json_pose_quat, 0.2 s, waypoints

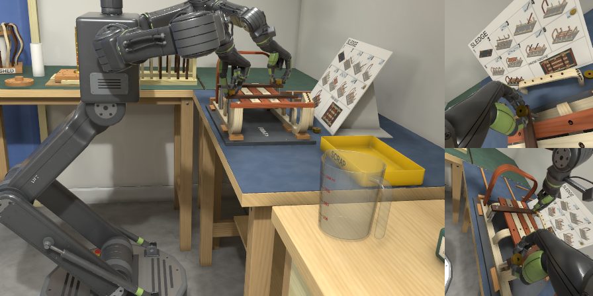R 371 -107 974, 0 0 -100, 73 68 0, 19, tips 15 30 124, 24 63 125, 6 65 125, -10 40 59, -21 39 54. L 569 63 974, 0 0 -100, -97 -23 0, 19, tips 16 -29 124, 24 -64 126, 6 -62 125, -9 -40 59, -21 -40 53. Base. Camera 120 -1477 1264, 16 93 -33, 99 -16 4
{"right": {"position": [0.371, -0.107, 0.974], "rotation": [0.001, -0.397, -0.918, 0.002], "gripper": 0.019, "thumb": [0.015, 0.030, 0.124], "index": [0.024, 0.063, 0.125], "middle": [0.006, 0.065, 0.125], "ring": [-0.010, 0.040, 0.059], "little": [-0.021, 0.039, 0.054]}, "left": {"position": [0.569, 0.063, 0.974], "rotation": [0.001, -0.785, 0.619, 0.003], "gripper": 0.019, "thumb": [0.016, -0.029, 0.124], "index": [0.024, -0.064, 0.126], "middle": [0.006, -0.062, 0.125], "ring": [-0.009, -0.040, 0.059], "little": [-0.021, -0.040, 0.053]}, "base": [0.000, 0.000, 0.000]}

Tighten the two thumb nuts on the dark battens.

{"right": {"position": [0.371, -0.106, 0.975], "rotation": [0.001, -0.558, -0.830, 0.001], "gripper": 0.004, "thumb": [0.017, 0.041, 0.120], "index": [0.022, 0.056, 0.123], "middle": [0.006, 0.059, 0.123], "ring": [-0.010, 0.040, 0.058], "little": [-0.021, 0.040, 0.052]}, "left": {"position": [0.570, 0.063, 0.974], "rotation": [0.001, -0.659, 0.752, 0.003], "gripper": 0.004, "thumb": [0.015, -0.043, 0.120], "index": [0.022, -0.055, 0.123], "middle": [0.006, -0.056, 0.123], "ring": [-0.010, -0.041, 0.058], "little": [-0.021, -0.041, 0.052]}}
